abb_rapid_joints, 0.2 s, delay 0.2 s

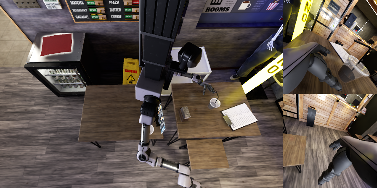R joints 4 47 91 47 -55 17, 518 -533 863, 8 18 -98, 97 -23 3, 96, tips 15 -12 123, 26 105 124, 5 106 125, -16 106 122, -40 102 103. L joints 4 26 82 83 -28 14, 575 331 809, 46 -80 -38, -87 -50 0, 96, tips 15 12 123, 26 -105 124, 5 -106 125, -16 -106 122, -40 -102 103. Torso joints 450. Base. Camera 80 -570 2200, -12 43 -90, 95 30 2
T_ROB_R: MoveAbsJ [4.4,47.1,90.7,47.0,-54.6,17.2], vmax, fine, tool0;
T_ROB_R: g_MoveTo 96.0;
T_ROB_R: Set_thumb [15.0,-12.1,123.1];
T_ROB_R: Set_index [25.9,105.5,124.4];
T_ROB_R: Set_middle [5.0,106.4,125.3];
T_ROB_R: Set_ring [-16.1,106.2,121.7];
T_ROB_R: Set_little [-39.7,102.0,103.2];
T_ROB_L: MoveAbsJ [4.0,26.1,81.9,83.5,-27.9,14.3], vmax, fine, tool0;
T_ROB_L: g_MoveTo 96.0;
T_ROB_L: Set_thumb [15.0,12.0,123.1];
T_ROB_L: Set_index [25.9,-105.4,124.4];
T_ROB_L: Set_middle [5.0,-106.2,125.3];
T_ROB_L: Set_ring [-16.1,-106.3,121.7];
T_ROB_L: Set_little [-39.7,-102.0,103.2];
Set_torso [450.3];
Set_base [0.0,0.0,0.0];

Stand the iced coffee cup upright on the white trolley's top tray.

T_ROB_R: MoveAbsJ [4.3,47.1,90.7,47.0,-54.5,17.2], vmax, fine, tool0;
T_ROB_R: Set_thumb [15.0,-12.0,123.1];
T_ROB_R: Set_index [25.9,105.4,124.4];
T_ROB_R: Set_ring [-16.1,106.2,121.8];
T_ROB_L: MoveAbsJ [10.4,15.7,76.8,71.3,-28.4,15.9], vmax, fine, tool0;
